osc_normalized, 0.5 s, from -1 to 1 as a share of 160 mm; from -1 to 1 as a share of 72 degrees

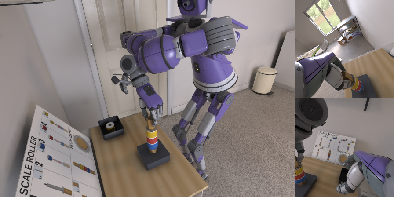R 484 72 236, 14 40 -91, 99 -11 11, 58, tips 15 10 124, 24 83 125, 6 83 125, -10 40 66. L 508 293 211, 1 0 -100, 23 -97 1, 14, tips 15 -26 124, 15 -68 125, 7 -44 74, -10 -40 66. Base. Camera 712 745 607, -35 -78 -51, -90 44 -7

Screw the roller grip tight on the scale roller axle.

[0.000, 0.000, 0.000, 0.000, 0.000, 0.000, -0.22, 0.000, 0.000, 0.000, 0.000, 0.000, 0.000, 0.000, 0.000, 0.000, 0.000, 0.000, 0.000, 0.001, -0.003, 0.003, 0.002, 0.000, 0.018, 1.00, 0.008, -0.074, -0.029, 0.013, 0.061, -0.028, 0.001, -0.001, -0.029, 0.000, 0.000, -0.029, 0.000, 0.000, 0.000]
